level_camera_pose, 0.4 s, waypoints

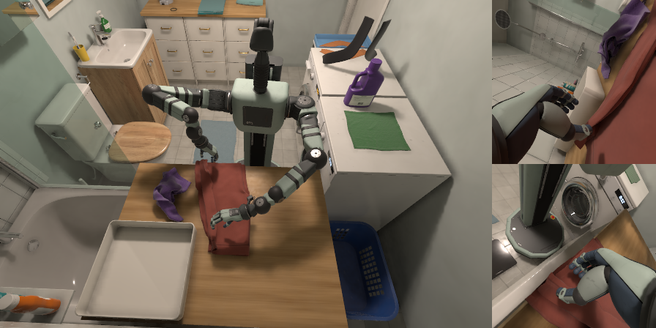R -198 933 714, -35 94 -2, 93 35 5, 39, tips 13 14 104, 18 65 105, 3 65 105, -10 66 102. L -112 926 355, -52 80 -30, 84 55 2, 42, tips 13 -12 105, 17 -67 105, 3 -67 105, -10 -68 102. Base. Camera 1821, 0 81 58, 100 0 0
R451733429465594498593535505039t500500500i500500500m500500500r500500500 L472731339448580470584555502042t500500500i500500500m500500500r500500500 B500500500

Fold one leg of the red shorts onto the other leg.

R447744428470595498595530505039 L466742334448580469584555502043
